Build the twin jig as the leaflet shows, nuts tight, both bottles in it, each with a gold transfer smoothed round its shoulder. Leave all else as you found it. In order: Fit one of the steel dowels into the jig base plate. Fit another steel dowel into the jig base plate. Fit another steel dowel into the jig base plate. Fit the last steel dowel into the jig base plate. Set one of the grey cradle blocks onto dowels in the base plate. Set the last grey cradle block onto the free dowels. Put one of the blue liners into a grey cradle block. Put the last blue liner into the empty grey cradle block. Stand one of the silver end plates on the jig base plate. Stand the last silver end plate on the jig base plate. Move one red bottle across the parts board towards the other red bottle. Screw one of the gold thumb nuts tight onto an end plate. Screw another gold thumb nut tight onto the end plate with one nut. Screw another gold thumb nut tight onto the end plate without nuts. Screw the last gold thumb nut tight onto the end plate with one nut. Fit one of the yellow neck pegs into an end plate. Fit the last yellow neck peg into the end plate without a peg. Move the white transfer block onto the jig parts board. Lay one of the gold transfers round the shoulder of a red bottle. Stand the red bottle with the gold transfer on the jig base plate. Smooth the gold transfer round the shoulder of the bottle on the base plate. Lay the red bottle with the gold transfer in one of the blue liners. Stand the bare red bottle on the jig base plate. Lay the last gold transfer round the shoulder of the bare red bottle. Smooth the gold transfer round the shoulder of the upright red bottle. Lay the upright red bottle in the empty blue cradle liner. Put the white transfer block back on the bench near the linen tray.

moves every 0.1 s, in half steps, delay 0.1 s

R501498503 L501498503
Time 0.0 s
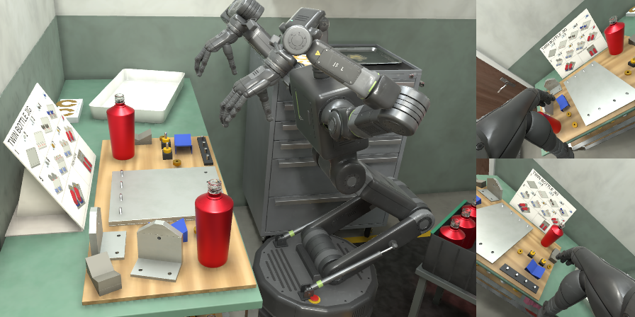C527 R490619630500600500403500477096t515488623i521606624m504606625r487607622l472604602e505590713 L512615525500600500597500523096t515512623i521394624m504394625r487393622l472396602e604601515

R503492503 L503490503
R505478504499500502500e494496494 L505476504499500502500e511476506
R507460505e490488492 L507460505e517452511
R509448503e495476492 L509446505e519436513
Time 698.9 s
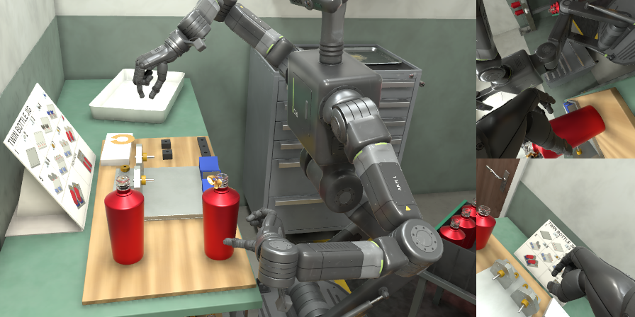C527 R445615560481598492412479457003t515534624i516560625m507544575r490540566l479539559e489568654 L513662471434534567429500430094t515509624i520396625m504404626r487411624l474425609e596650447

Lt500503499m500490500r500482498l498471493
hold
Ll500494497
hold
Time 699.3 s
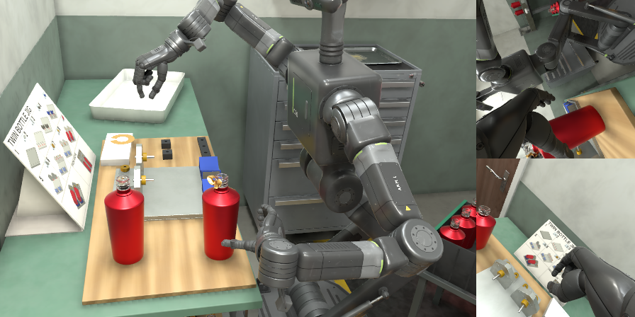C527 R445615560481598491412479458003t515534624i516560625m507544575r490540566l479539559e489568654 L513662471434534567429500430096t515512623i521394624m504394626r487393622l472395602e596650447

hold
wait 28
L486506514
L475512527
L468514535
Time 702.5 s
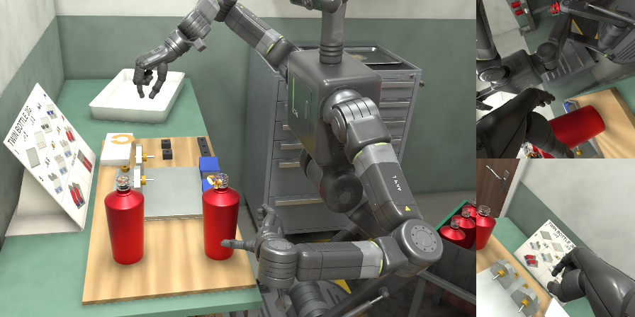C527 R445615560481598492412479458003t515534624i516560625m507544575r490540566l479539559e489568654 L511663472434535567429500430096t515512623i521394624m504394626r487393622l472395602e595651447

L465514536e478510501
L465516536e476510502
L468514535
L471512532
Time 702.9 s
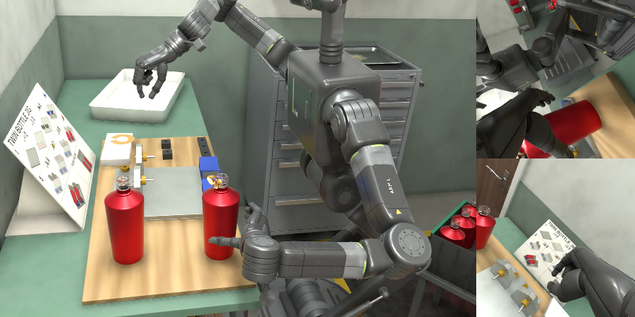C527 R445615560481598492412479458003t515534624i516560625m507544575r490540566l479539559e489568654 L504667480434535567429500430096t515512623i521394624m504394626r487393622l472395602e589654447

L475512527
L479510522
L482508521
L484506520
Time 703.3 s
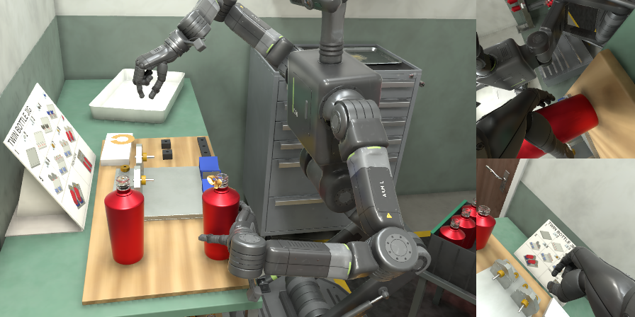C527 R445615560481598492412479457003t515534624i516560625m507544575r490540566l479539559e489568654 L498670485434534567429500430096t515512623i521394624m504394626r487393622l472395602e585657449

L485504518
L490502511
L496500505l500501501
hold
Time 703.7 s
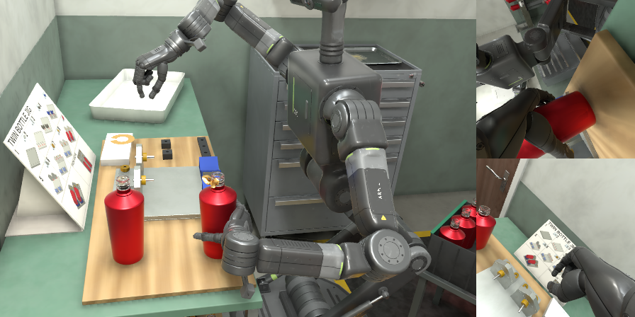C527 R445615560481598492412479457003t515534624i516560625m507544575r490540566l479539559e489568654 L496671488434534567429500430096t515512623i521394624m504394626r487393622l472395602e583658450

hold
Lt500497501i501502501r500501500l500501501
Lt500490502i500510502m500505500r500505500
Lt500491501i500509501
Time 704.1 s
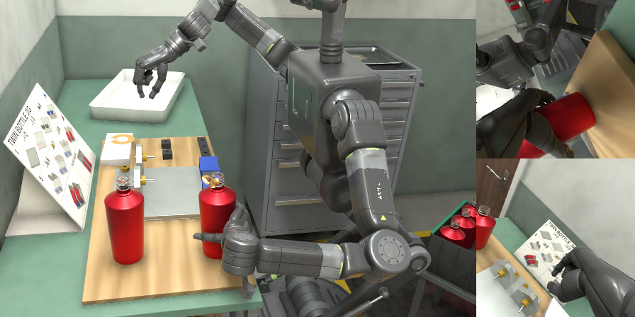C527 R445615560481598492412479457003t515534624i516560625m507544575r490540566l479539559e489568654 L496671488434534567429500430096t515510624i521395625m504394626r487394622l472396603e583658450

Lr500504500l500499500
Lt500502500i500503500m500504500r500504500
Li500505500m500504500r500504500
Lm500504500r500504500
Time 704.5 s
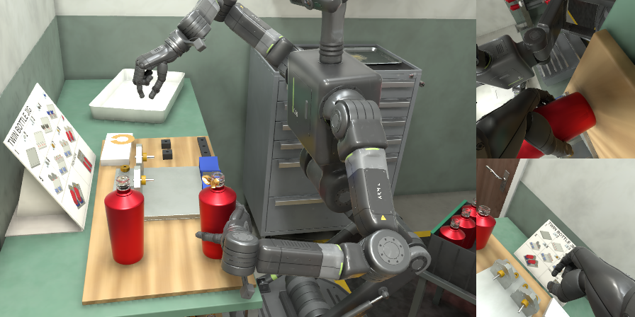C527 R445615560481598492412479457003t515534624i516560625m507544575r490540566l479539559e489568654 L496671488434534567429500430088t515506624i521405626m504400626r487400622l472396602e583658450

Li500504500m500505500r500504500
Li500504500m500505500r500505500
Li500505500m500505500r500505500
Li500504500m500505500r500505500
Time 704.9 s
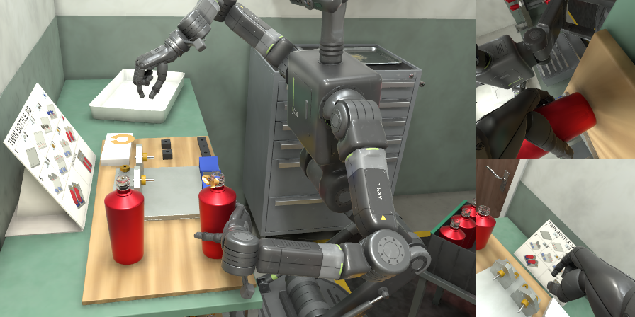C527 R445615560481598492412479458003t515534624i516560625m507544575r490540566l479539559e489568654 L496671488434534567429500430084t515508624i521411625m504406625r487406622l472396603e583658450

Li501500500m500505500r500505500
Li500499500m500505500r500505500
Lt500499500m500505500r500505500
Lm500505500r500505500
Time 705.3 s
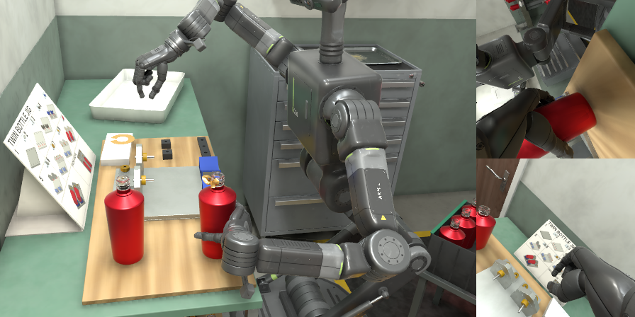C527 R445615560481598492412479458003t515534624i516560625m507544575r490540566l479539559e489568654 L496671488434534567429500430080t515508624i521412625m504412626r487412622l473396603e583658450

Lm500501500r500505500
Lt500476503i500512500m500505499r500502500l499502501
Lt502453499i500523498m500511498r500505500l500503502
Lt503439492i500529496m500516497r500508499l500504502
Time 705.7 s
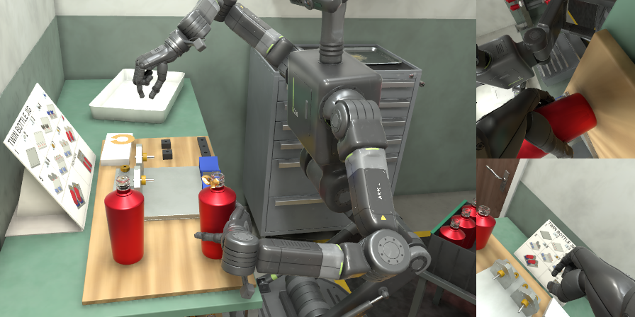C527 R445615560481598492412479458003t515534624i516560625m507544575r490540566l479539559e489568654 L496671488434534567429500430073t515503625i521414626m504414625r487415622l472398603e583658450

Lt502443492i499530495m500517497r501509499l500504502
Lm501517496r501510499l500502501
Lt501446491m501518496
hold
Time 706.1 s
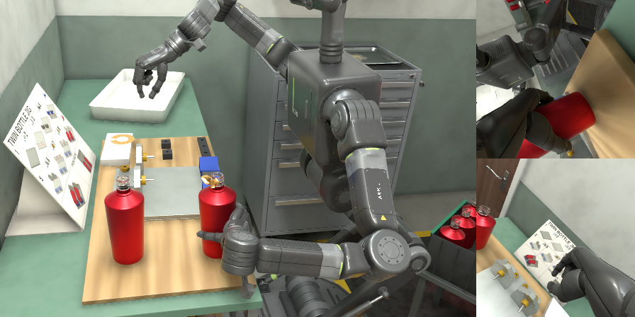C527 R445615560481598491412479458003t515534624i516560625m507544575r490540566l479539559e489568654 L496671488434534567429499430069t516498626i520414625m504414625r487414622l472400604e583658450

Rt500499500
Rt500493500i499506500 L499490502
Rt500488500i499512500 L499474502
Rt500484500i499516500 L493462512500496500500t499446491l501500500
Rt500483500i500517500 L483462528500488500500e502494494
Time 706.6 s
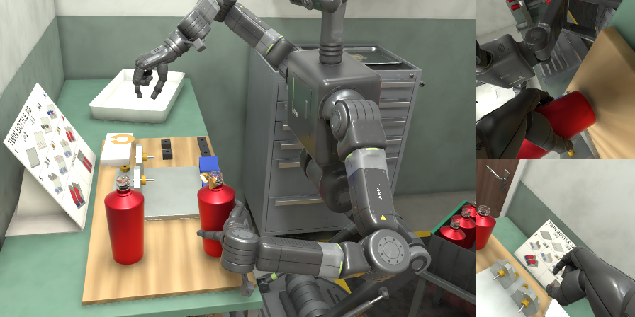C527 R444615560481598492412479457020t515523624i515571625m507544575r490540566l479539559e489568654 L495667488433535566430500429069t518498626i520414625m504414625r487415622l473400604e583657449

Rt500482500i500517500 L473470545500482500500t497447491e499502502
Rt500482500i500517500 L464480557500478500500t496447491l500502501e497512509
Rt500482500i500518500 L460486562499474502500e495518513
Rt500483498i500517498 L460490564499474502500e493520514
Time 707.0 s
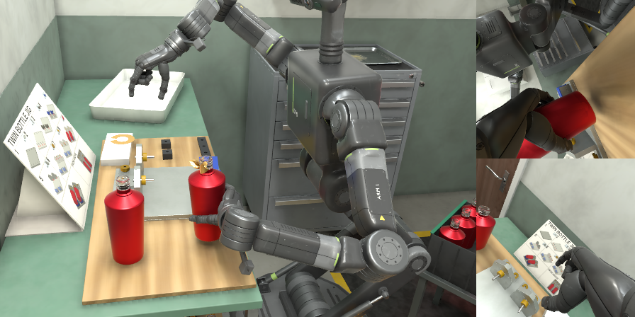C527 R444615560481598492412479458055t515500625i515595626m507544575r490540566l479539559e489568654 L487664499424535554442500419069t518498626i520414625m504414625r487415622l473400605e582659451

Rt500488498 L460488562499474502500e486518514
L458486562499474502500t495447491l500499500e481516512
R499498491 L458488563499474502500e474516512
R492496474 L458488563499474502500
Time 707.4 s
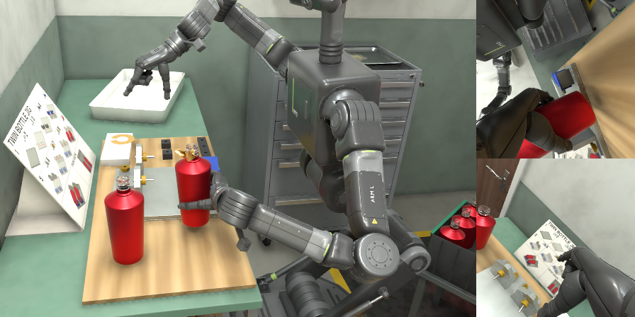C527 R444615560481598492412479458071t515488623i515603624m507544575r490540566l479539559e489568653 L478662511415535539458499409069t518498626i520414626m504414625r487415622l473399604e578663453

R489494460 L459488566499474502500t494447492i500531495l501502501
R487494455 L458488563499474502500
R485496452 L458488563499474502500t493447491
R485496452 L460488564499476502500
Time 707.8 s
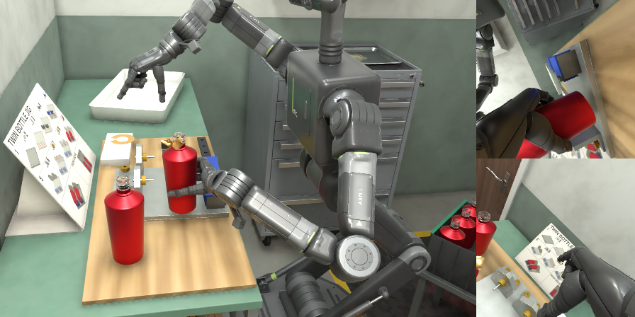C527 R441614550481598492412480457071t515488623i515603624m507544575r490540566l479539559e486567643 L468661523409535522476498403069t517499626i520414626m504414625r487415622l473399604e569667458

R487498453e491496450 L460490564499476502500
R489502455e492498452 L461494560499476502500
R489508455e490504452 L473506545499482502500
R487514455e489510454 L487522523
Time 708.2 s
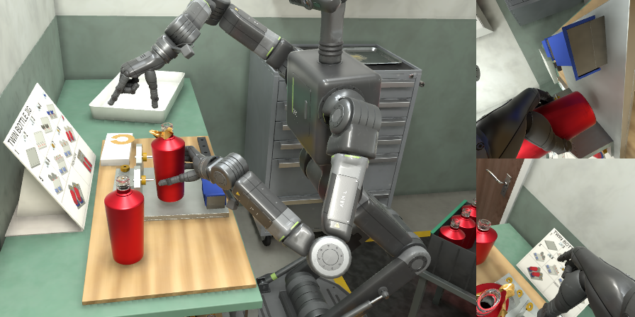C527 R438615540482598492412480458071t515488623i515603624m507544575r490540566l479539559e484567633 L460661534406534507492498400069t516499626i520414626m504414625r487415622l473399604e560675470

R488516457e492508457 L498530506
R492514463e492510463 L502524501t493447491i500531495m501517497l500501500
R494508476 L500512500
R495504490 L499504502
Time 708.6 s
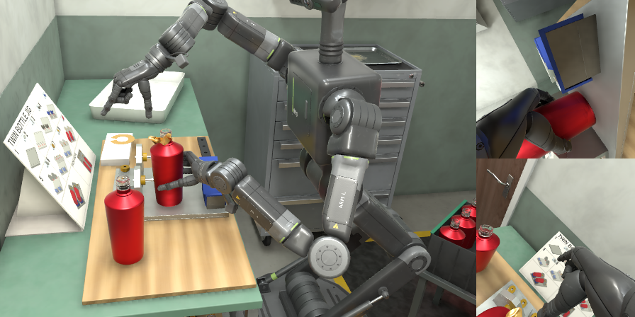C527 R436618532481598492412480457071t515488623i515604624m507544575r490540566l479539559e482569625 L460667535406534507492498400069t516499626i521414626m504414625r487415622l473399604e562677471

L499502502
hold
hold
R502498501
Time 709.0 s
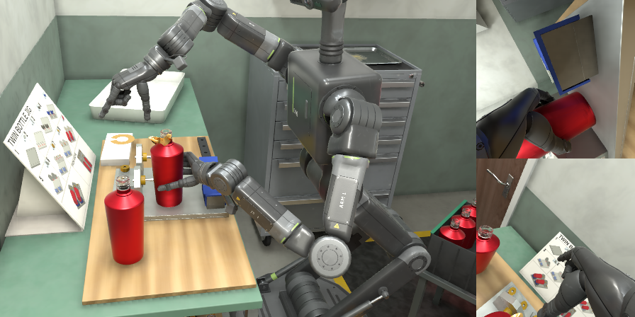C527 R435619531481598492412479457071t515488623i515604624m507544575r490540566l479539559e482570624 L460667535406533507492498400069t515499625i521414626m504415625r487415622l473399604e563677471

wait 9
R501498503
hold
hold
hold
hold
hold
Li500530495r501510499l499500500
hold
hold
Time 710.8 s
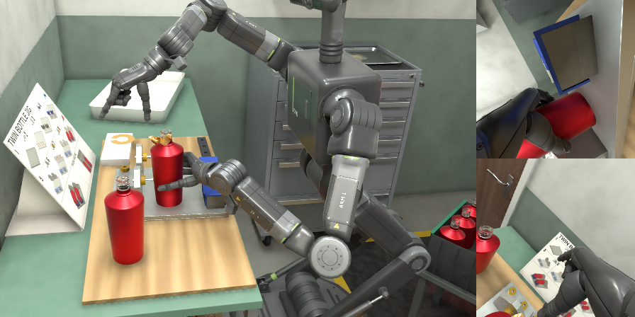C527 R435619531481598492412479457071t515488623i515604624m507544575r490540566l479539559e482570624 L460667535406533507492498400069t515499625i521414626m504415625r488415622l473398604e563677471

hold
hold
hold
hold
hold
hold
hold
hold
Ll499500500
hold
hold
hold
hold
hold
hold
Lt496447492r501510499l499500500
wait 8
Lt497448492l499500500
hold
hold
hold
R512500485
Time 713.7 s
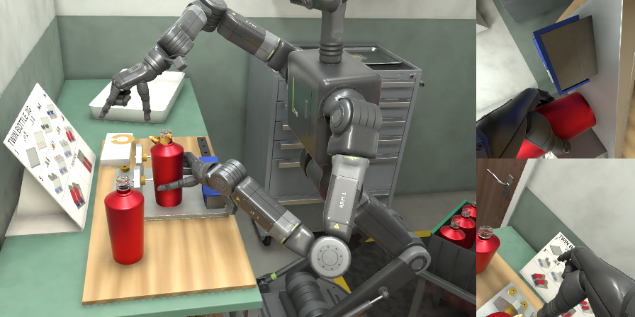C527 R435619531481598492412479457071t515488623i515604624m507544575r490540566l479539559e482570624 L460667535406533507492498400069t514499625i521414626m505414626r488414622l473397603e563677471

R522502468
R528504457
R530506458
R530514464
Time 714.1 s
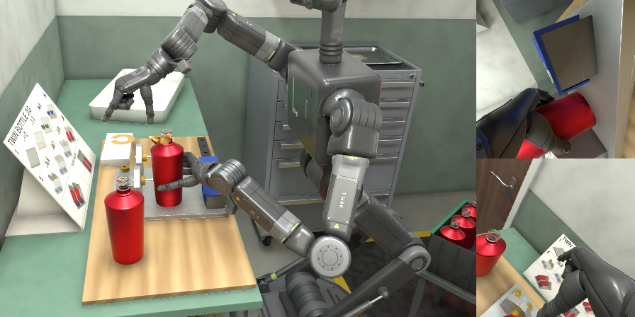C527 R439620524481598492412479457071t515488623i515604624m507544575r490540566l479539559e482570617 L460667535406533507492498400069t514499625i521414626m505414626r488414622l473397603e563677471

R531524473e505500470
R530534488e502502484 Lt498448492l499500500
R526536499e498506495
R519528511e496506505 L499500502
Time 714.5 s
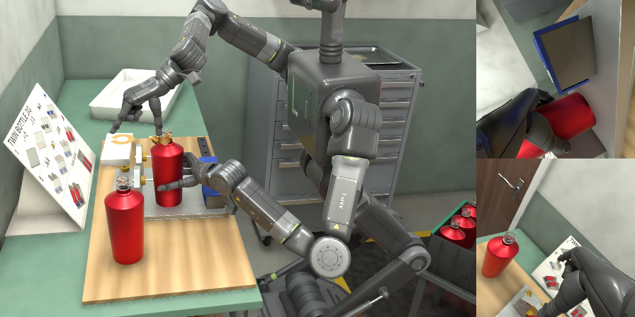C527 R446626519481598492412479457071t515488623i515604624m507544575r490540566l479539559e482571613 L460667535406533507492498400069t514499625i521414626m505414626r488414622l473397603e562677471

R512514519e497502514
R508502520e499498515
R505498515e500496511
hold
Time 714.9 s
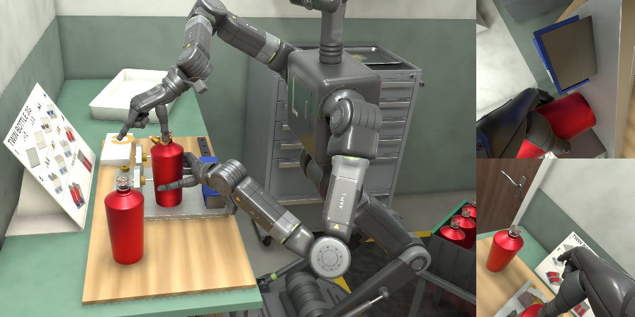C527 R448629522481598491412479458071t515488623i515604624m507544575r490540566l479539559e482570615 L460667535406533507492498400069t514499625i521414626m505414626r488414622l473397603e562677471

R502498505
Lt499448492
hold
hold
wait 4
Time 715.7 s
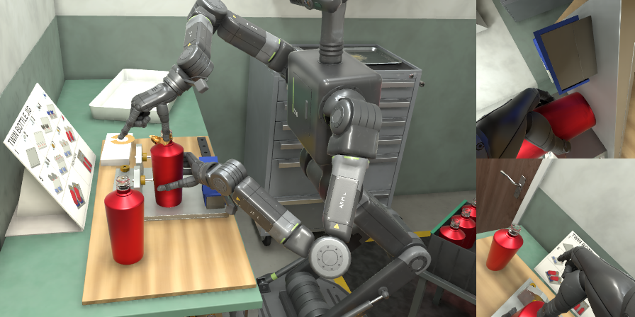C527 R448629523481598492412479458071t515488623i515604624m507544575r490540566l479539559e482570615 L460667535406534507492498400069t514499625i521414626m504414626r488414622l473396603e562677471

hold
Lt500448493i499530495m500516498
hold
Rt499500499
hold
Rt499501499
Rt499502500
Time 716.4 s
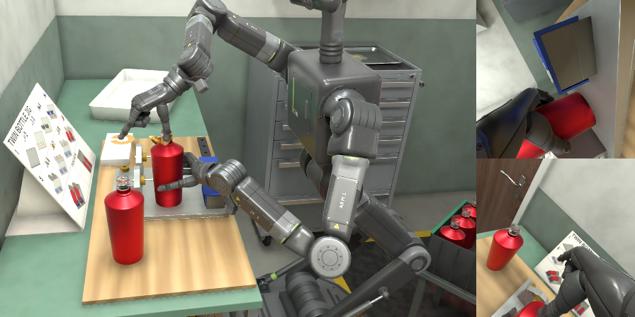C527 R448629522481598492412479458070t515489622i515604624m507544575r490540566l479539559e482570615 L460667535406534507492498400069t514499625i521414626m504414626r488414622l473396603e562677471

Rt500503501
R501500503t500503501
R503500503t500501501
R505500504t500497500
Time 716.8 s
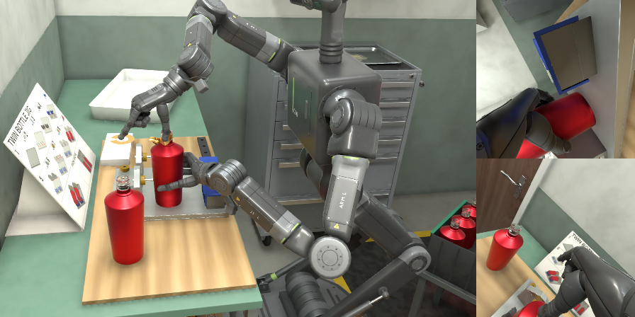C527 R448629523481598492412479458067t515492623i515604624m507544575r490540566l479539559e482570615 L460667535406534507492498400069t515499625i521414626m504414626r488414622l473396603e562677471

R507500505t500496500
R509502505
R509502505t499497499
R509502505 Lt501449493r500509500
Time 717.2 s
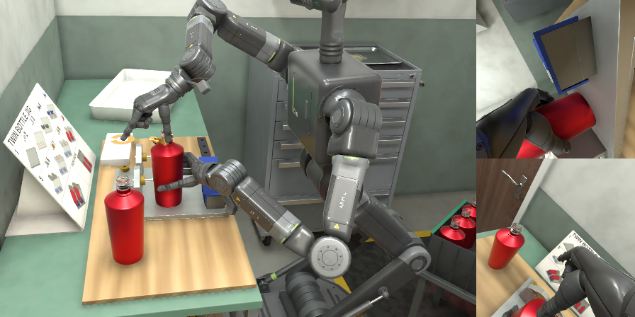C527 R450630523481598492412479458071t516488623i515604624m507544575r490540566l479539559e482570616 L460667535406534507492498400069t515499625i521414626m504414626r488414622l473396603e562677471

R508502507
R508502507
R508504507t498500500
R505504508t498500500
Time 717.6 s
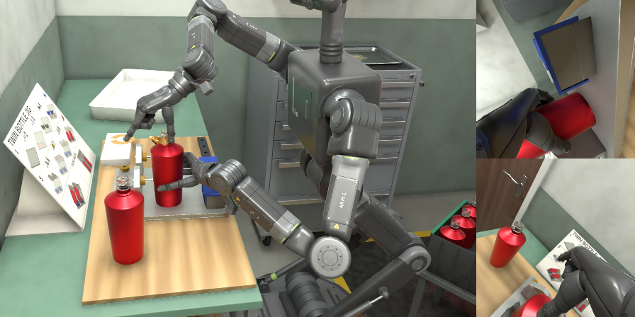C527 R452631524481598492412479458072t515487622i515604624m507544575r490540566l479539559e482570616 L460667535406534507492498400069t515499625i521414626m504414626r487414622l472396603e562677471

R505502508
R505500508t499501500
R504500506
R502500505
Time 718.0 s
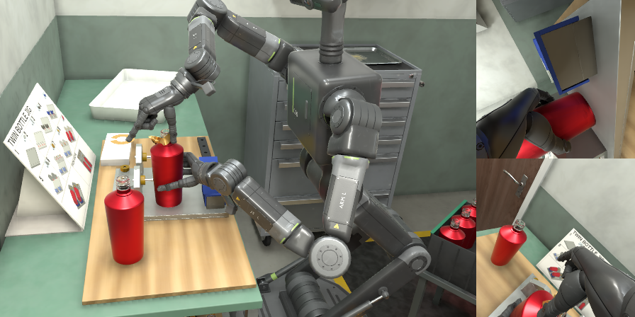C527 R453631525481598491412479458071t515487623i515604624m507544575r490540566l479539559e482570617 L460667535406534507492498400069t515499625i521414626m504414626r487414622l472396603e562677471

Rt499501500
Rt499502500
hold
Rt499503500
Rt499504500
hold
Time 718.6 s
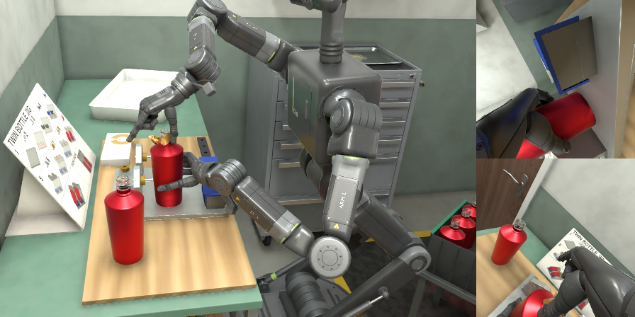C527 R453632525481598492412479458069t515490622i515604624m507544575r490540566l479539559e482570617 L460667535406534507492498400069t515499625i521414626m504414626r487414622l472397603e562677471

Rt499502501 L499500502500498500500
R499498502
hold
hold
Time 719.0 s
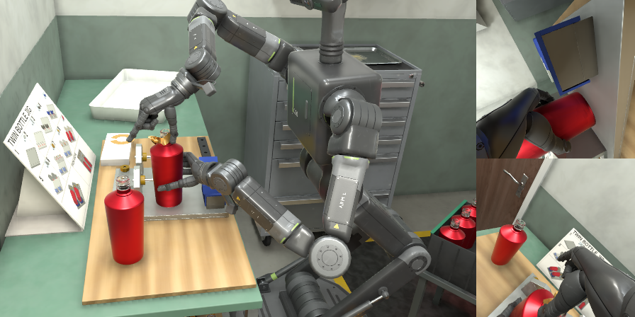C527 R453632525481598491412479458068t516491623i515604624m507544575r490540566l479539559e482570617 L460667535406534506493498400069t515499625i521414626m504414626r487414622l472397603e562677472

hold
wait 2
R508496496
R514492490
R514478484t499499500
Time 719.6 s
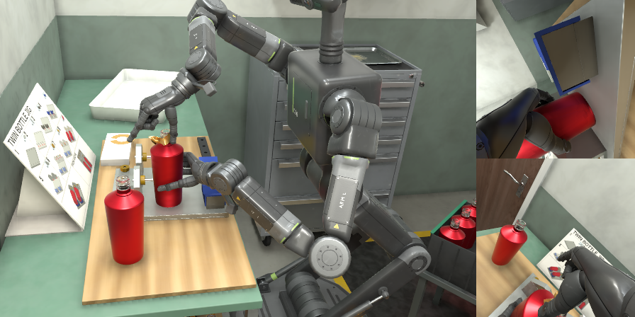C527 R454631524481598492412479458067t515492623i515604624m507544575r490540566l479539559e482570616 L460667535406534506493498400069t515499625i521414626m504414626r487414622l472397603e563677472

R508466479t500497500e511486483
R492462480t501496500e510486484
R475466482e507492488
R458474487
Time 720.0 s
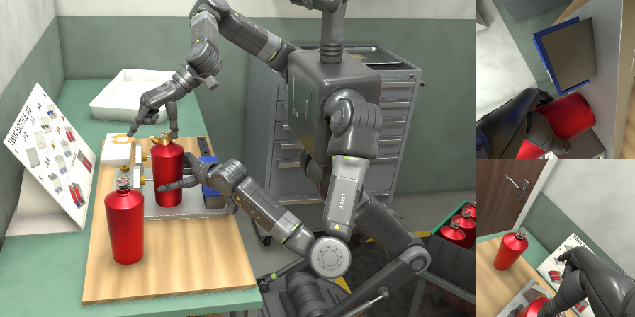C527 R452624519481598492412479458071t515488623i515604624m507544575r490540566l479539559e484568613 L460667535406533506493498400069t515499625i521414626m504414626r487414622l472397603e563677472

R452482491 Lr501509499l500501501
R455486494
R463488495
R475492497 Ll499499499
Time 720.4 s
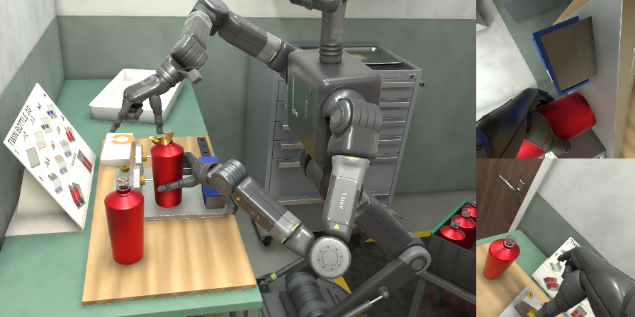C527 R443621517481598492412480457071t516488623i515604624m507544575r490540566l479539559e483570611 L460667535406533506493498400069t515499625i521414626m504414626r487414622l473397603e563677472

R487496502
hold
Ll500501501
hold
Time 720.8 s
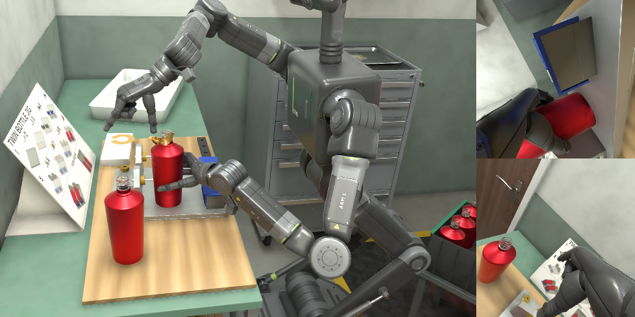C527 R441621517481598492412479457071t516488623i515604624m507544575r490540566l479539559e483571611 L460667535406534506493498400069t515499625i521414626m504414626r487414622l472396602e563677472

hold
hold
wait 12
R505496504500496500500t499508502i500497501
R510496508501490498500t499514501i500491501
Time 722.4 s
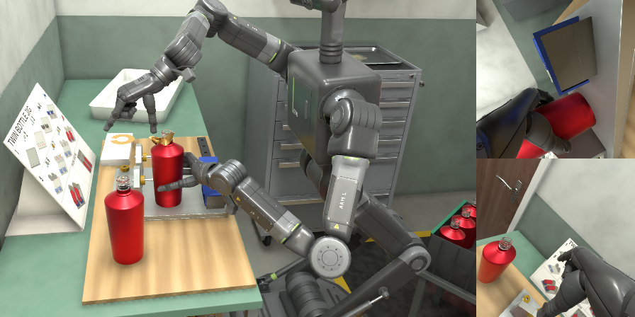C527 R442621517481598491412479457069t515489623i515603625m507544575r490540566l479539559e483571611 L460667535406533506493498400069t515499625i521414626m504414626r487414622l472396603e563677472

R514496514503486499500t499516501i500488501
R518496515503484497500t500511500i500491500
R521496514503482497500t500511500e499496525
R520496516503480497500t500513500i500494499e499496525
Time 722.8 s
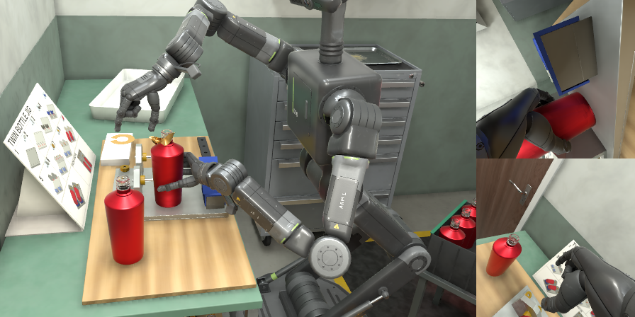C527 R445621519484598492418482446045t515507624i515590626m507544575r490540566l479539559e482570616 L460667535406533506493498400069t515499625i521414626m504414626r487414622l472396603e563677472

R520496516503480497500t500512500i500491500
R520496516503482497500t500510500i500490500
R520498516504482495500t500509500i500489500
R520496516504480495500t500508500i500489500
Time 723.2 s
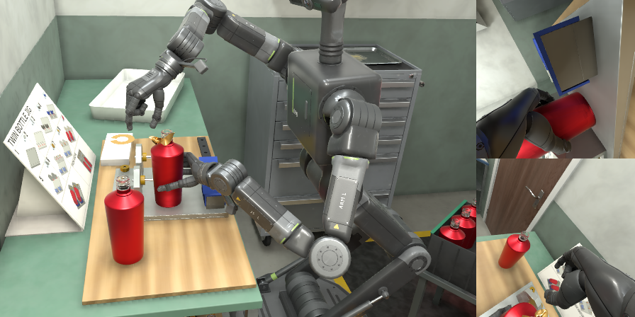C527 R449620522487599492425486435026t515521625i515578626m507544575r490540566l479539559e481571621 L460667535406533506493498400069t515499625i521414626m504414626r487414622l472396603e562677472

R521496514503480497500t500509500i500487500
R521496514503482497500t500503500i500492500
R520498516503482497500t502516495i503482495m500500498r500500499l500500499
R520500516503480497500t500501500i500496500m499500500r500500501l500500501
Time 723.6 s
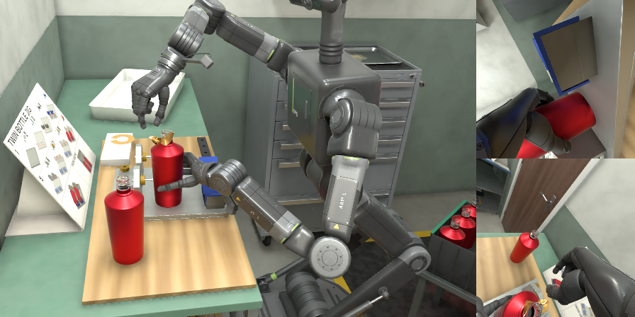C527 R453620525491599493435489425008t515530624i516563625m507544574r490540566l479539559e481572626 L460667535406533506493498400069t515499625i521414626m504414626r487414622l472396603e563677472

R521502514503480497500t501506498i501492498m499500500r500499500l500500501
R519502513504482495500t503525489i504475488m500500498r500500498l500500499
R519502513504482495500t500498500i499500500m500500501r499500500l500499500
R520502516503480497500t501513495i502488495m500500499r500500499l500500499e498506516
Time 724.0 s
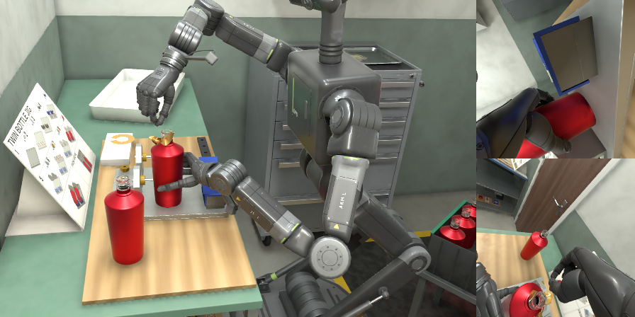C527 R457621528494600495446493416000t516540621i517551622m506544573r490540565l479539559e480575629 L460667535406533506493498400069t515499625i521414626m504414626r487414622l472396603e563677472

R520504516503480497500t499491504i498511504m500500501r500500501l500500501 Lt500448492m501516497l499502501
R521502514503482497500t499492503
R521504514503482497500m500500501r500500501
R521502514503480497500 Ll500499500
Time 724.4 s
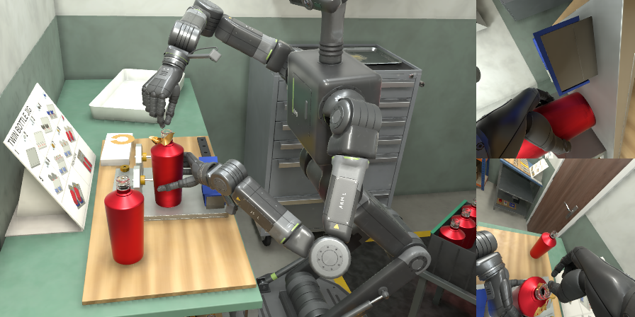C527 R462622530497600497458496409005t515533624i516561625m506544574r490540566l478539560e479577633 L460667535406533506493498400069t515499625i521414626m504414626r487414622l471398604e563677472

R519502513504480495500
R519502513503482497500
R513502511503488499500 Ll501503501
R510500508503492499500
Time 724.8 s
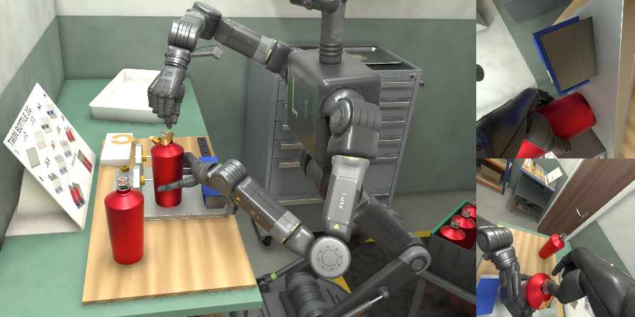C527 R465623533499600499470499405006t515532624i516562626m506544574r490540566l478539560e478579635 L460667535406533506493498400069t515499625i521414626m504415626r487414622l472397603e563677472

R507500505
R504500501501498498500 Ll500503502
hold
hold
